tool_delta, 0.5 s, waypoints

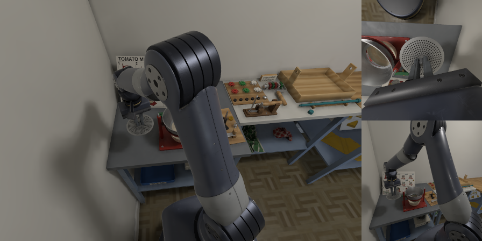R -175 564 448, 0 100 0, -90 0 -43, 11. Base. Head -12 51. Camera 777, 0 78 63, 100 0 0

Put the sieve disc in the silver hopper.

R510393457501500522489 B500500500 E501500
